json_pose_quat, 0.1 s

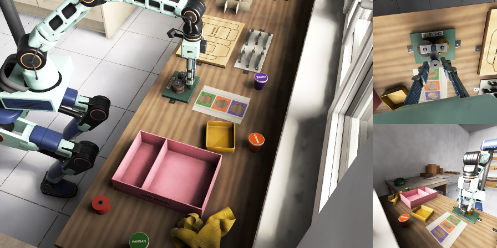R 640 -29 799, 0 1 -100, 12 99 1, 39. Base. Camera 672 -1063 1732, -3 65 -76, 100 6 2
{"arm": {"position": [0.640, -0.029, 0.799], "rotation": [0.003, -0.062, -0.998, -0.006], "gripper": 0.039}, "base": [0.000, 0.000, 0.000]}

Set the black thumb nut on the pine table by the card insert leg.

{"arm": {"position": [0.640, -0.028, 0.797], "rotation": [0.003, -0.069, -0.998, -0.001]}}
